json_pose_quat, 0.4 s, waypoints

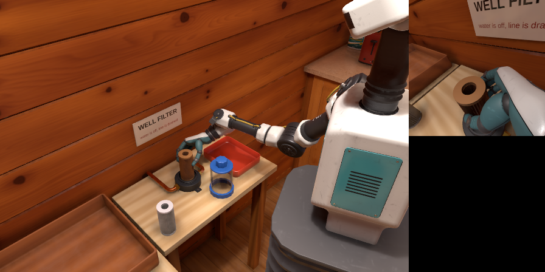R 572 -252 119, 0 77 -64, 100 0 1, 51, tips 15 16 124, 21 82 125, 4 82 125, -13 78 122, -28 80 109. Base. Camera 59 612 956, 36 -73 -58, -91 -42 -4
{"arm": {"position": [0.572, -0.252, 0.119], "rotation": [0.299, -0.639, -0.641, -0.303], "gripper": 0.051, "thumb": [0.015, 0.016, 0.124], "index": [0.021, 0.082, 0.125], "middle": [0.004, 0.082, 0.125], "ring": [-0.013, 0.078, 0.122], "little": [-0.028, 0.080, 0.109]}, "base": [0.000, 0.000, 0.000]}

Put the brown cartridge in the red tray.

{"arm": {"position": [0.573, -0.252, 0.140], "gripper": 0.035, "thumb": [0.017, 0.043, 0.118], "index": [0.020, 0.064, 0.123], "middle": [0.004, 0.070, 0.123], "ring": [-0.013, 0.073, 0.121], "little": [-0.028, 0.077, 0.109]}}
